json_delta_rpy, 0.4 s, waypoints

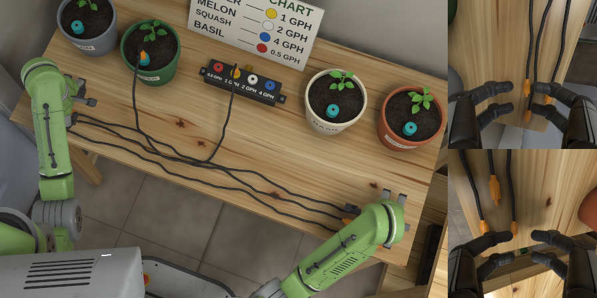R 471 -454 865, 31 -22 -92, 95 5 31, 24, tips 19 -20 131, 18 20 131, -18 20 131, -18 -20 131. L 465 377 854, 13 7 -99, -99 -9 -14, 25, tips 18 21 131, 18 -21 131, -18 -20 130, -18 20 131. Base. Camera 102 -175 2226, 27 10 -96, 36 -93 0

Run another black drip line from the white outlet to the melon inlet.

{"right": {"position": {"x": -0.1, "y": 6.0, "z": -25.6}, "rotation": {"roll": 10.0, "pitch": 14.4, "yaw": 1.2}, "grip": 0.20, "thumb": {"thumb_x": 0.0, "thumb_y": -0.1, "thumb_z": 0.0}, "index": {"index_x": 0.0, "index_y": 0.4, "index_z": 0.2}, "middle": {"middle_x": 0.0, "middle_y": 0.5, "middle_z": 0.0}, "ring": {"ring_x": 0.0, "ring_y": -0.2, "ring_z": -0.2}}, "left": {"position": {"x": 2.6, "y": -6.7, "z": -47.1}, "rotation": {"roll": -4.3, "pitch": 7.7, "yaw": -0.3}, "thumb": {"thumb_x": 0.0, "thumb_y": -0.8, "thumb_z": -0.2}, "index": {"index_x": 0.0, "index_y": 0.1, "index_z": 0.1}, "middle": {"middle_x": 0.0, "middle_y": -0.2, "middle_z": -0.3}, "ring": {"ring_x": 0.0, "ring_y": 0.2, "ring_z": -0.3}}, "base": {"forward": -0.1, "left": -0.1, "turn_left": 0.0}}
